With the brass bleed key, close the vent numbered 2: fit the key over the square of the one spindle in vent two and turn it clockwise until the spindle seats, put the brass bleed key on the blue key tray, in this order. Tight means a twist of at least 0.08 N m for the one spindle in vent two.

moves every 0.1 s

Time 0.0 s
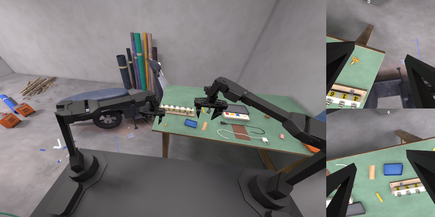C541 R556608352501600499401501511066 L482634365499600499401499512066

R500494500502500501500 L501492501501500498500
L504495507501503498500
L508500516502508497500
L515508528502512497500
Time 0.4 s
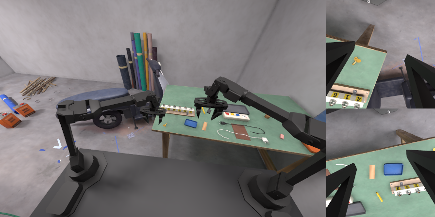C541 R556609352501600499401501511066 L483635367499600499402499517066

L520516539502513497500
L524521546502514498500
L526524548502514498500
L526526548502514498500
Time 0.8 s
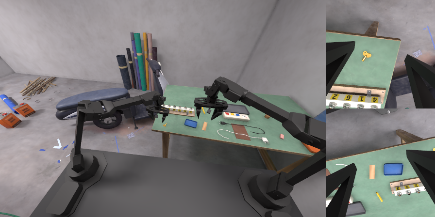C541 R556609352501600499401501511066 L490644381500600500406500534066

R500494500501500502500 L526528546501514498500
L524530544501514498500
L523532543502514498500
L521531538502514498500
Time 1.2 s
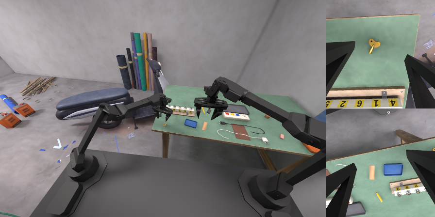C541 R556609352501600499401501511066 L497657394500600500413500549066

L518529532502514498500
L515524525502512498500
L512517519502509498500
L509509513502506498500
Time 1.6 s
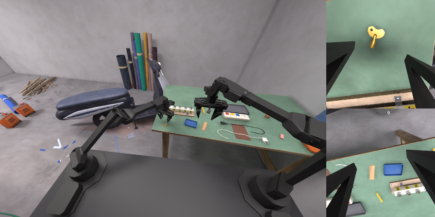C541 R556609352501600499401501511066 L501667401500600500420500560066

hold
hold
hold
L503491504502500498495
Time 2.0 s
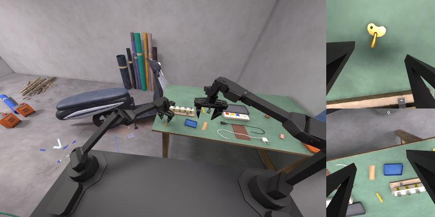C541 R556609352501600499401501511066 L502669402501600500421500562066

L505493502502500499500
L508497501502500500495
L511503499
L512508497502500500495
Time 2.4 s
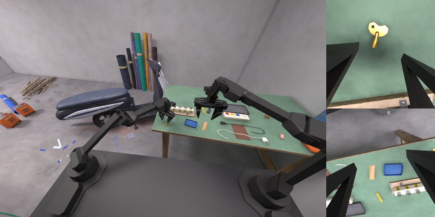C541 R556609352501600499401501511066 L503671402499600501421499562051

L511510498502500500500
L508509500502500500495
L506506501
L504503502502500499495
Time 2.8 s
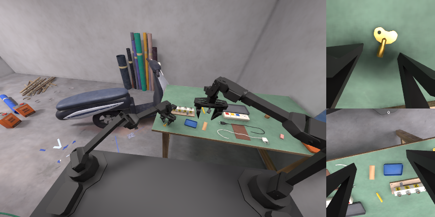C541 R556609352501600499401501511066 L505677401498600501421498562041

L504500503
L504499503502500498495
hold
L502496501501500499495
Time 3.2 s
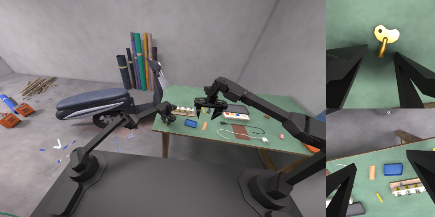C541 R556609352501600499401501511066 L506678401499600502421498562031

L502491502501500498494
L502487504501500498495
L501486504
L500486505502500498495
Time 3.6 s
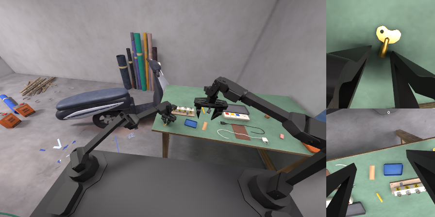C541 R556609352501600499401501511066 L506677401499600501421498562021

hold
L503487504502500498495
hold
L502486505502500498495
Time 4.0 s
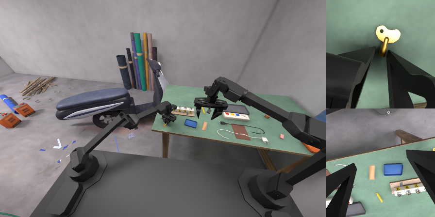C541 R556609352501600499401501511066 L506677401499600502421498562011

L502488504
L502489504502500498497
hold
L502489504502500498497
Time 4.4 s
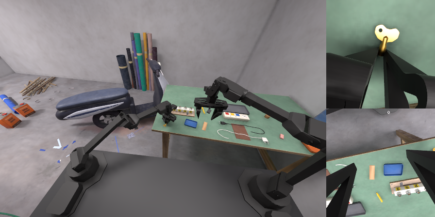C541 R556609352501600499401501511066 L506677401499600502421498562008

hold
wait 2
L502489504502500498509
hold
hold
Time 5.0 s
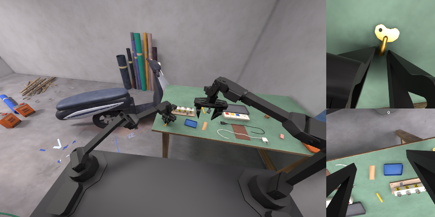C541 R556609352501600499401501511066 L506677401499600502421498562016

hold
L501492503501500498500
L501498502500500499500
L501500501
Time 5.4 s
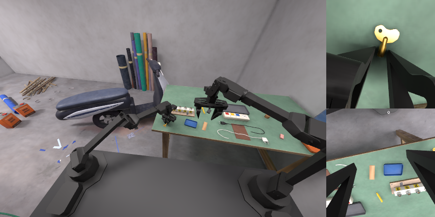C541 R556609352501600499401501511066 L506678401499600501421498562016

hold
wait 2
L501499501500500499495
hold
L500499503501500500497
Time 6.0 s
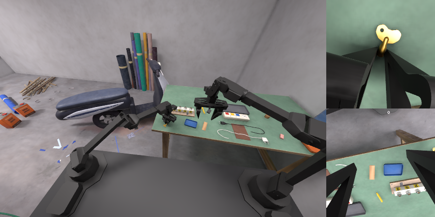C541 R556609352501600499401501511066 L506678401499600501422499562011

hold
L498499504501499500497
hold
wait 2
R499493504504491509500 L502486504501500498500
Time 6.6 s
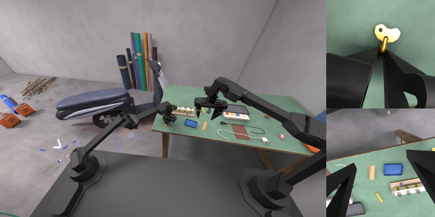C541 R556609352501600499401501511066 L507678401500600501422499562007

R497495510507482516500 L505474504502498495500
R493501520509476521500 L506468504500490489500
R489507528510475523500 L506463504498480482500
R484512532511475522500 L507459505496473477500
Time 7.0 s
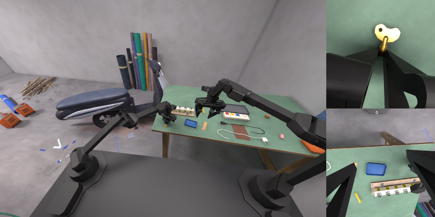C541 R554611356486599502401486490066 L507677400502600499418502558007

R482513533513476522500 L506457507495470475500
R480515533515476522500 L505459506492470475500
R479517533516477521500 L505460505490470476500
R479516534517478521500 L506460504488471476500
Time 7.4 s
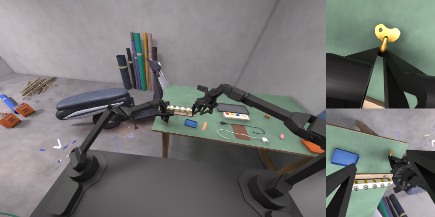C541 R547617368459591508418467453066 L507671400528596494407529522007

R478516533517479520500 L506459503486471476500
R477515533519479520500 L507459503484472477500
R477515532520480520500 L506459503483472477500
R476515532522482520500 L506460503481473478500
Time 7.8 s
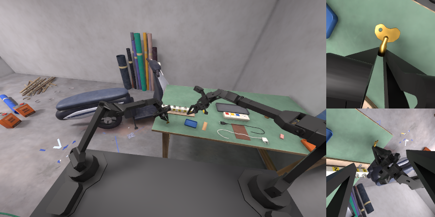C541 R541623377441580512439465429066 L508667400548587489412547490007

R476514532522484520500 L506460503480474478500
R474512533524485520500 L506459503478476478500
R472509533525486520500 L506459503477477479500
R469508530526487519500 L505459502475479479500
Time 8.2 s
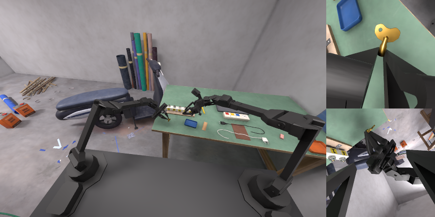C541 R532630388421559516467480408066 L509661400570570485434555449007

R467506528526489519500 L505460501473480480500
R469502522521492516500 L504465500471482481500
R473499516515496513500 L504471499469484482500
R480494510508498508500 L505472499469485482500
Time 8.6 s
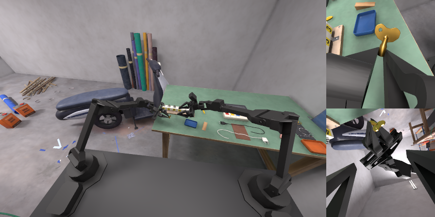C541 R523635395411542518480499402066 L510655399585550481457543421007

L505474498468487482500
L505476498466489483500
L505477497467491483500
L505478497473494486500
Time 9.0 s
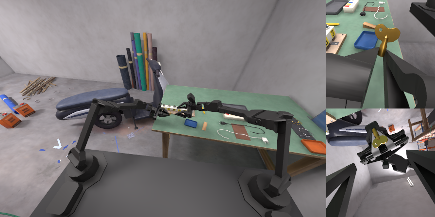C541 R521635395410539518481501402066 L511649398594527479474516405007

L505482497481496490500
L504486497489498494500
hold
hold
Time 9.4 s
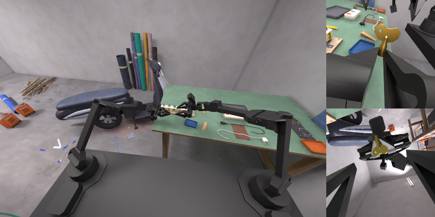C541 R521635395410539518481501402066 L512646398596516479479501402007

hold
R494490503503500503474
R490491504
R484492505504500503500
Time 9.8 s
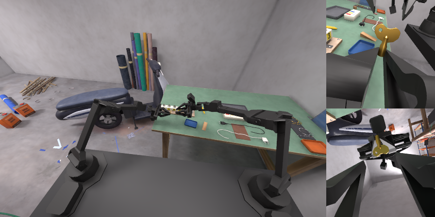C541 R520635396409538518481501402040 L512646397596516479479501402007

R479494506505500503500
R475495506505500504500
R475495506505500504500
R478494506504500504500
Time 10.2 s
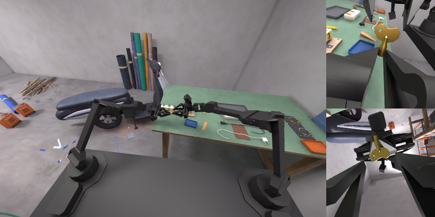C541 R514637397409536519481504402040 L512646397596516479479501402007

R482493506504500503500
R488492505
hold
hold
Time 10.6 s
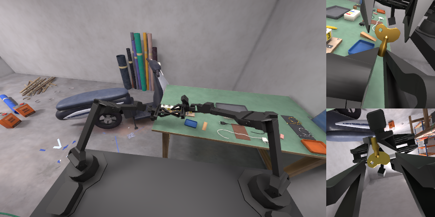C541 R510638397408535519481506402040 L512646397596516479479501402007

hold
R496489504502501502494
hold
R496490504502500502494
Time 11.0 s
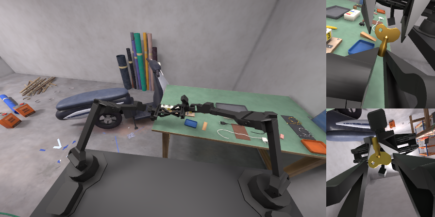C541 R510639398408535520481506402028 L512646397596516479479501402007

hold
R497489503502500502494
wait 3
R498489502502500502494
hold
hold
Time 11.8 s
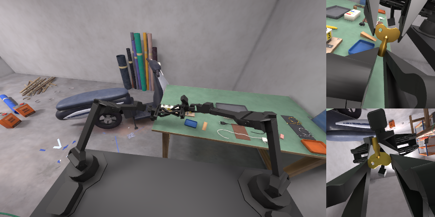C541 R510639398408535520481506402026 L512646398597516479479501402007

L502493499500501498519
hold
hold
hold
R500485503502502502500 L499487502502500498500
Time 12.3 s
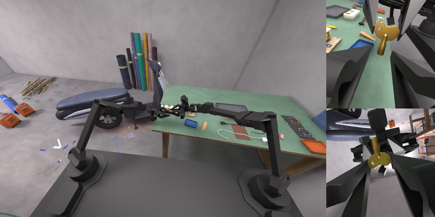C541 R509639398408534520481506402026 L512647397596515479478500402026

R503478504502506502500 L493479504503500497500
R507474508502511501500 L485475508504497497500
R510471511502517501500 L476473513504490497500
R513469515502521500500 L471470518504484497500
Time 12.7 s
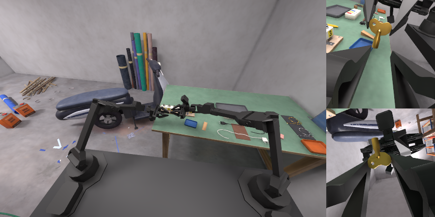C541 R511639400410536526474505403026 L510647398597516479479500402026

R515473517501523500500 L470471521503481497500
R516477518500523500500 L470474521503480497500
R517478518499523500500 L471476522503480496500
R516477519499524500500 L472476523503480495500
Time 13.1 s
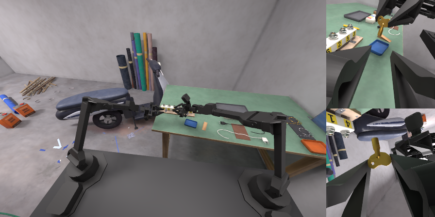C541 R517639406422540548449504414026 L499644404599515502501502400026

R515475519500524500500 L474476525502480494500
R513475518501521501500 L478476524502482493500
R509478514502515501500 L483478520502486494500
R506481511502511501500 L488479515503490495500
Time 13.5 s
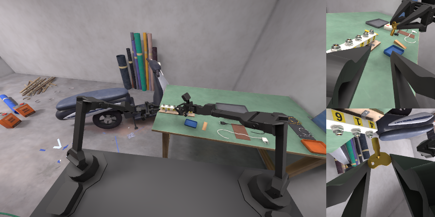C541 R522640411437545563430503428026 L492643411597511521521501402026

R504483510502509502500 L491479512503492495500
R503486509501508501500 L493479511503493495500
R502491508501507500500 L493479511503494495500
R501493508501506501500 L493481512503494496500
